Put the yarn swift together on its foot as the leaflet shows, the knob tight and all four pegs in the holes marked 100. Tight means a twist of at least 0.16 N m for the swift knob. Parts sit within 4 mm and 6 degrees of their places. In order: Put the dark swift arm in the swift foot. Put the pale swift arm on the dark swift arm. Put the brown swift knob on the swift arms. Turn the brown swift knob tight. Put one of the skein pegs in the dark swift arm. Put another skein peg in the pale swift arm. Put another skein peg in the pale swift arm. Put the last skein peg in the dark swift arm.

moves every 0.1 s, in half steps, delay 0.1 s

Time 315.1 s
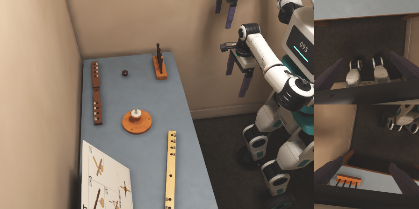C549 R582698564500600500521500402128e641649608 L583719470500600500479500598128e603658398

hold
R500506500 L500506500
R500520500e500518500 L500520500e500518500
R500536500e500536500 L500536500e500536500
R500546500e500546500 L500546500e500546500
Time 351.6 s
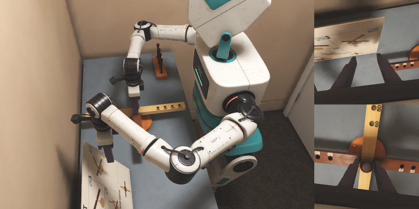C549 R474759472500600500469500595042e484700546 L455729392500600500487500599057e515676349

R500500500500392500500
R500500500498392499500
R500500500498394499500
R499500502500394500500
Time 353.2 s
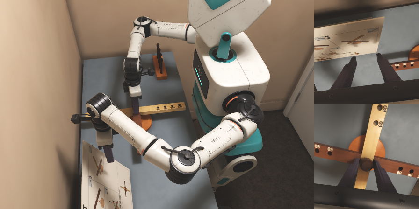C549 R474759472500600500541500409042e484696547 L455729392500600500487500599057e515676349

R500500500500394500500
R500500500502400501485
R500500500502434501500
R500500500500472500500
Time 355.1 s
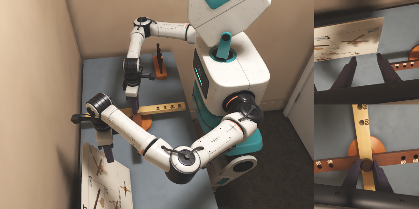C549 R474759473501600500468500405032e484697547 L455729392500600500487500599057e515676349

R500500497500608500500
R500500497500608500500
R500500497500608500500e500502500
R500500497500608500500
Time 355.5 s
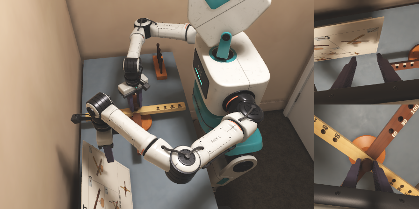C549 R474759473501600500409501459032e484698547 L456729392500600500487500599057e515676349

R498500496500608500500
R498500496500608500500
R498500496500608500500
R497500497499608502500
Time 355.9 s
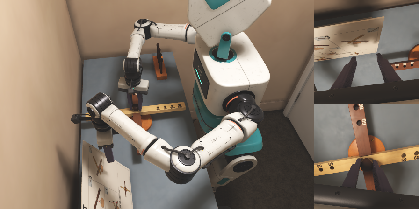C549 R474759473501600500404501529032e484699547 L456729392500600500487500599057e515676349

R497500497499608502500
R495500496500610500500e500502500
R495500496500610500500
R497500497499608502500
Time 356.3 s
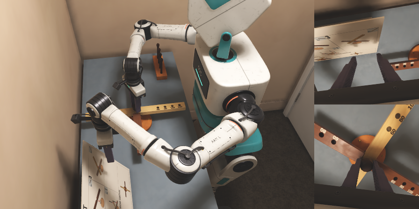C549 R474759473501600500466501594032e484700546 L456729392500600500487500599057e515676349

R496500499499608502500
R496500499500608500500
R496500499500608500500
R496500499502608501500
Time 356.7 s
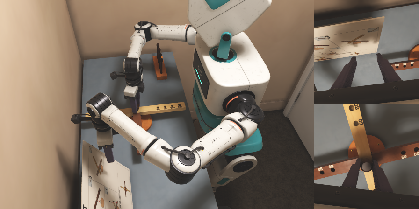C549 R474759472501600499546500589032e485702547 L456729392500600500487500599057e515676349

R496500499502608501500
R496500499500608500500e500502500
R496500499500600500510
R497500500500560500500
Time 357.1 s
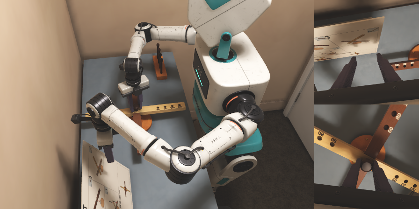C549 R474759472500600499593500538032e485703546 L456729392500600500487500599057e515676349

R497500500500508500500
R497500500502454501500
R498500499500412500500
R501500498500394500500
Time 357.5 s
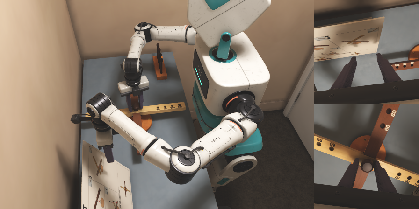C549 R474759472500600500585500553042e485703546 L455729392500600500487500599057e515676349

R500500500499392502500
R500500500499394502500
R500500500500394500500
R500500500500394500500
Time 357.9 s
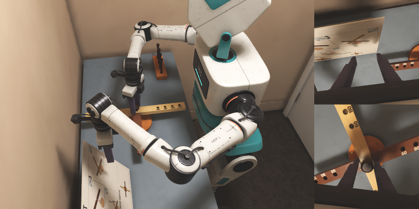C549 R474759472500600499519501598042e485701546 L455729392500600500487500599057e515676349

R500500500500394500500
R502500501500392500500
R500500500500392500500
R500500500499394502500
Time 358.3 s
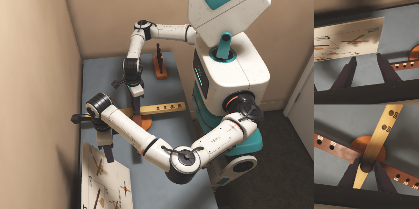C549 R474759472501600500442500581042e484700546 L455729392500600500487500599057e515676349

R500500500499394502500
R500500500500394500500
R500500500500394500500
R500500500500392500500
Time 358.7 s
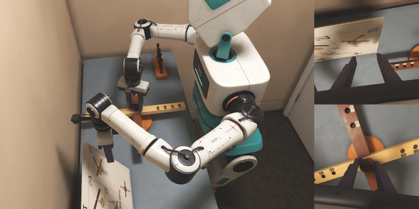C549 R474759472500600500401500514042e484699547 L455729392500600500487500599057e515676349

R500500500500392500500e499486502
R500500500500394500500
R499500502500394500500
R500500500500394500500
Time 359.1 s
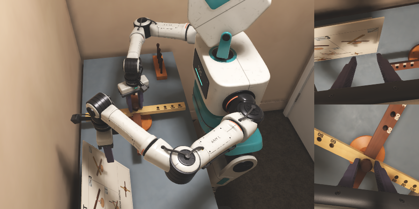C549 R474759472500600500422500437042e484697547 L455729392500600500487500599057e515676349

R500498500500394500500
R500500500500392500500
R500500500500394500500
R500500500500394500500
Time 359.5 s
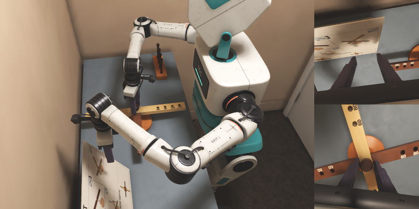C549 R474759472500600500491500400042e484696547 L455729392500600500487500599057e515676349

R500500500500392500500
R500500500500394500500
R500500500500394500500
R500500500500394500500
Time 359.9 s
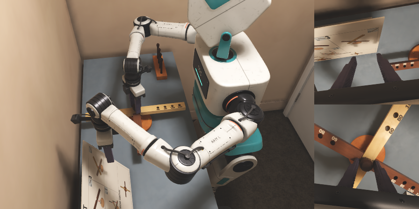C549 R474759472500600500567500425042e484695547 L455729392500600500487500599057e515676349

R500500500500400500485
R500500500499434502500
R500500500499472502500
R500500500500492500500
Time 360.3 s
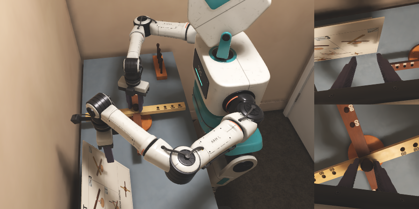C549 R474759472500600499594500467042e484695547 L455729392500600500487500599057e515676349

hold
R497500500
hold
R497500500502500501494
hold
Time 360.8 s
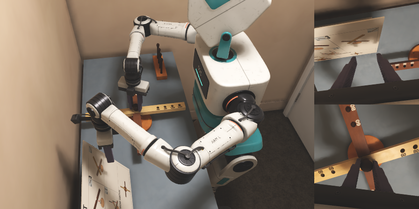C549 R474759472500600500595500468032e484695547 L456729392500600500487500599057e515676349

hold
R497500500500546500500
R497500500500592500500
R497500500502608501500e498496499
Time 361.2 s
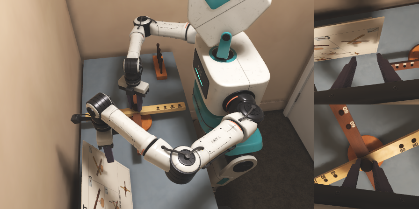C549 R474759472500600500579500439032e484695547 L456729392500600500487500599057e515676349

R497500500502610501500
R497500500500610500500
R498500499500610500500
R498500499502610501500
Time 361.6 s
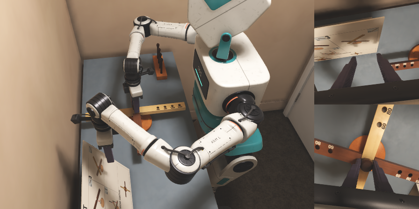C549 R474759472500600500509500400032e484696547 L456729392500600500487500599057e515676349

R498500499500610500500
R498500499500610500500
R498500499500612500500
R498500499500610500500
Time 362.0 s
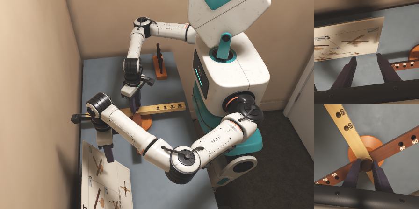C549 R474759473501600500433501426032e484697547 L456729392500600500487500599057e515676349

R498500499501610498500
R498500499501610498500
R498500499500610500500
R497500497500610500500
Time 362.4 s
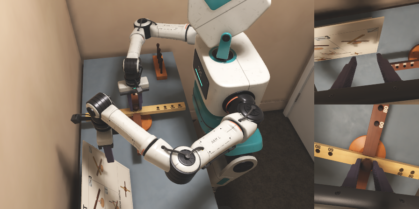C549 R474759473501600500400501498032e484698547 L456729392500600500487500599057e515676349

R497500497500610500500
R497500497500612500500
R497500497500612500500e502502501
R497500497500610500500
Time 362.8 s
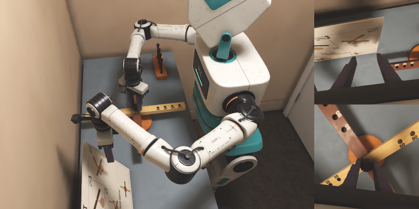C549 R474759473501600500431501572032e484700547 L456729392500600500487500599057e515676349

R497500497500610500500
R497500497500610500500
R496500499502610501500
R496500499502610501500
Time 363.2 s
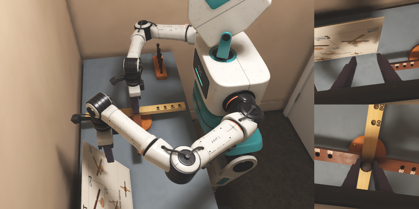C549 R474759472501600499496501600032e485701547 L456729392500600500487500599057e515676349

R496500499500610500500
R496500499500610500500e500502500
R496500499502610501500
R496500499502610501500
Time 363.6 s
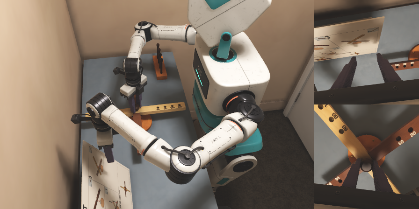C549 R474760472500600499577500564032e485702547 L456729392500600500487500599057e515676349

R497500500500604500510
R497500500500562500500
R497500500500510500500
R497500500500454500500
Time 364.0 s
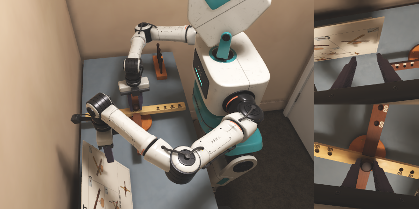C549 R474760472500600499597500524042e485704546 L455729392500600500487500599057e515676349

R500500500500414500500
R500500500500396500500
R500500500500394500500
R500500500500394500500
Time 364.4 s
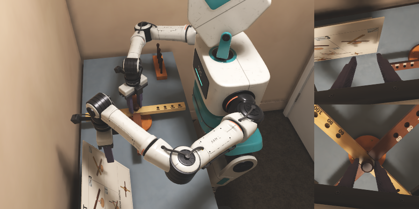C549 R474760472501600499557500582042e485702546 L455729392500600500487500599057e515676349

R500500500500392500500
R501500498499392502500
R501500498497394500500
R502500501500394500500
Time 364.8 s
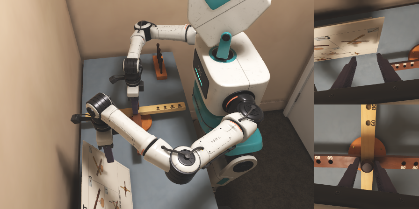C549 R474760472501600499479501598042e485701546 L455729392500600500487500599057e515676349

R500500503500394500500
R500500500500394500500e497484500
R500500500500394500500
R500500500498392499500
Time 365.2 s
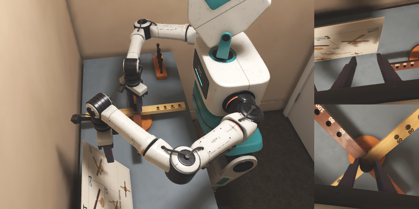C549 R474760472501600500415501552042e484698546 L456729392500600500487500599057e515676349

R500500500498392499500
R499500502499394502500
R500500500499394502500
R500500500500394500500
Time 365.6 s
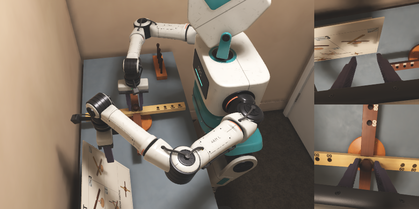C549 R474760472501600500403501474042e484698547 L455729392500600500487500599057e515676349

R500500500500394500500
R500500500500392500500
R500498500500392500500
R500498500500394500500
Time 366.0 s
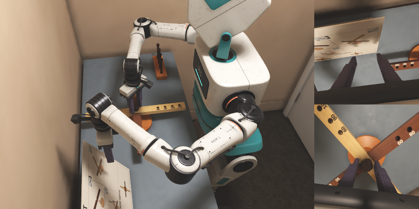C549 R474759472500600500453501412042e484697546 L455729392500600500487500599057e515676349

R500500500500394500500
R500502500500394500500
R500500500500394500500
R500500500500394500500
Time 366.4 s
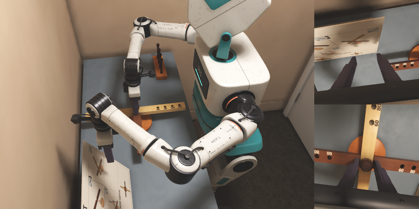C549 R474760472500600500521500402042e484696546 L455729392500600500487500599057e515676349

R500500500500392500500
R500500500500392500500
R500500500500400500485
R500500500500436500500e500490506
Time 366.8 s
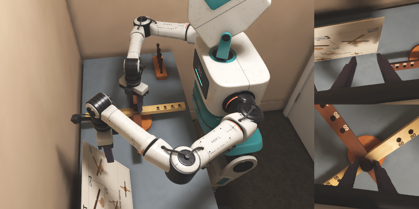C549 R474759472500600500586500448042e484695547 L455729392500600500487500599057e515676349

R498500499500472500500
hold
R499500502
hold
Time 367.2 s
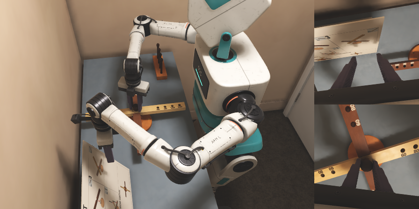C549 R474759472500600500595500468032e484694547 L456729392500600500487500599057e515676349

R499500502500500500494
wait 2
R497500500500546500500
R499500502500592500500
R499500502500608500500
R499500502500610500500
